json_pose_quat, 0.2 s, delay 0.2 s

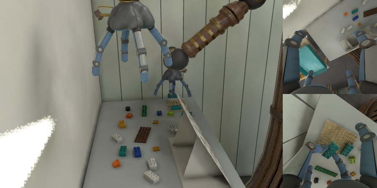R 300 -696 78, 0 1 -100, 52 85 0, 25, tips 0 -21 178, 115 0 177, 0 24 178, -116 0 177. L 773 151 551, 0 0 -100, 0 -100 0, 195, tips 0 110 179, 110 0 179, 0 -110 179, -110 0 179. Camera 964 912 769, -25 -90 -37, -96 28 -5
{"right": {"position": [0.300, -0.696, 0.078], "rotation": [0.003, -0.271, -0.963, -0.003], "gripper": 0.025, "thumb": [0.000, -0.021, 0.178], "index": [0.115, 0.000, 0.177], "middle": [0.000, 0.024, 0.178], "ring": [-0.116, 0.000, 0.177]}, "left": {"position": [0.773, 0.151, 0.551], "rotation": [0.000, -1.000, 0.000, 0.001], "gripper": 0.195, "thumb": [0.000, 0.110, 0.179], "index": [0.110, 0.000, 0.179], "middle": [0.000, -0.110, 0.179], "ring": [-0.110, 0.000, 0.179]}}

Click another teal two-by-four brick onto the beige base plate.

{"right": {"position": [0.284, -0.732, 0.063], "rotation": [0.001, -0.178, -0.984, 0.000], "gripper": 0.010, "thumb": [0.000, -0.001, 0.167], "middle": [0.000, -0.005, 0.160]}}
